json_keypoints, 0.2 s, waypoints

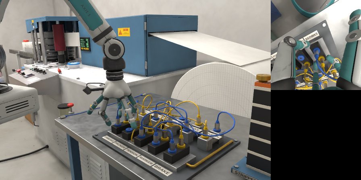R 338 -293 876, 0 0 -100, 98 -18 0, 66, tips 0 -41 143, 112 -36 129, 24 33 143, -24 33 143, -113 -37 129. Base. Camera -288 -756 1189, 82 50 -26, 51 -86 -3
{"arm": {"points": [337.4, -292.1, 995.5, 295.2, -285.0, 875.4, 379.9, -300.1, 875.6], "thumb": [0.0, -40.9, 143.3], "index": [112.3, -36.4, 129.2], "middle": [24.3, 33.3, 143.0], "ring": [-24.3, 33.1, 143.0], "little": [-113.0, -36.6, 128.8]}, "base": [0.0, 0.0, 0.000]}

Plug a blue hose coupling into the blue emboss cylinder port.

{"arm": {"points": [337.8, -291.3, 996.9, 295.8, -284.4, 876.8, 380.2, -299.4, 877.0], "thumb": [0.0, -41.3, 143.3], "index": [112.6, -36.5, 128.9], "middle": [24.6, 33.5, 143.2], "ring": [-24.0, 33.0, 143.3], "little": [-112.7, -36.4, 128.8]}, "base": [0.1, 0.0, 0.000]}
